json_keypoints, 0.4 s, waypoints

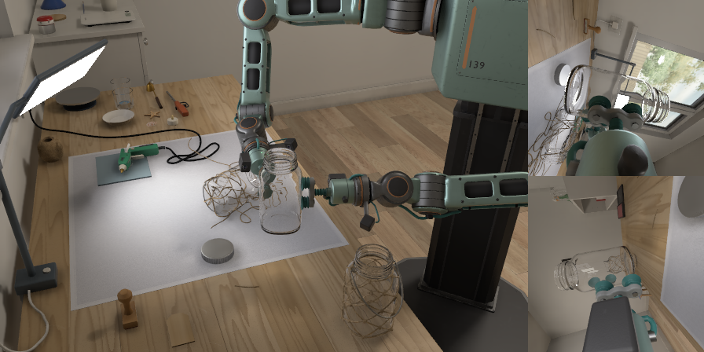R 480 -416 156, 77 61 -18, -5 -23 -97, 0. L 514 -316 184, 49 -87 0, 1 1 100, 0. Camera 1340 39 777, -75 -40 -52, -46 89 -2
{"right": {"points": [387.1, -489.5, 177.6, 480.2, -414.1, 165.7, 479.2, -418.6, 146.2]}, "left": {"points": [455.5, -211.0, 183.9, 514.6, -315.5, 194.4, 514.4, -315.6, 174.4]}}

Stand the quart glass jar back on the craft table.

{"right": {"points": [384.4, -439.9, 184.2, 488.7, -380.8, 195.5, 488.9, -380.6, 175.5]}, "left": {"points": [455.5, -210.7, 184.1, 514.5, -315.1, 194.9, 514.4, -315.4, 174.9]}}
